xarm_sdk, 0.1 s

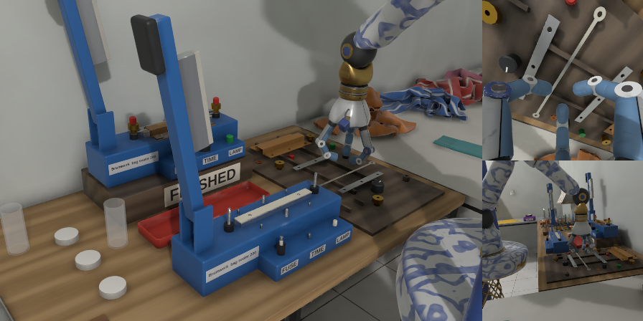R 490 178 56, -1 0 -100, 81 59 -1, 32, tips 0 -24 132, 20 12 133, -21 12 133. Base. Camera -494 504 528, 90 -8 -43, -8 -100 3
arm.set_servo_cartesian([489.8, 177.6, 56.3, -179.6, -0.4, 125.9])
arm.set_gripper_position(192)
arm.move_thumb(0.0, -24.3, 132.4)
arm.move_index(20.3, 12.2, 132.5)
arm.move_middle(-21.0, 11.9, 132.7)
base.move(0.0, 0.0, 0.0)

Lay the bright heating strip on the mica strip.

arm.set_servo_cartesian([489.9, 177.7, 46.0, -179.8, -0.1, 125.9])
arm.set_gripper_position(193)
arm.move_thumb(0.0, -23.6, 132.8)
arm.move_index(20.6, 12.2, 132.6)
arm.move_middle(-21.6, 12.4, 133.1)
base.move(0.0, -0.1, 0.0)
